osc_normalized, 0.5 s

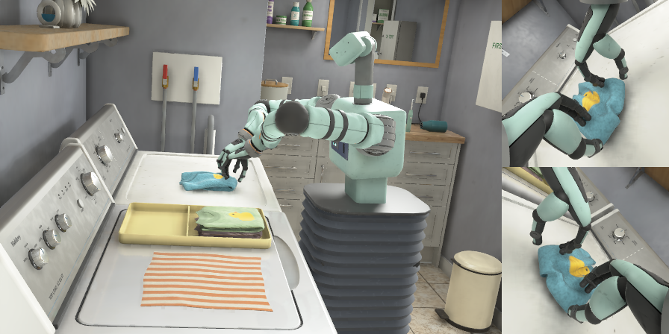R 448 -101 30, 10 4 -99, 92 37 11, 32, tips 13 17 105, 17 62 105, 4 62 105. L 444 -3 31, 9 -5 -99, -88 47 -10, 32, tips 12 -17 104, 18 -61 105, 3 -62 105. Base. Camera 676 1701 529, -16 -95 -26, -99 14 8

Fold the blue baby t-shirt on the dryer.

[0.002, 0.000, -0.144, 0.000, 0.000, 0.000, 0.21, 0.000, 0.000, 0.000, 0.000, 0.000, 0.000, 0.000, 0.000, 0.000, 0.002, 0.002, -0.149, 0.000, 0.000, 0.000, 0.21, 0.000, 0.000, 0.000, 0.000, 0.000, 0.000, 0.000, 0.000, 0.000, 0.000, 0.000, 0.000]
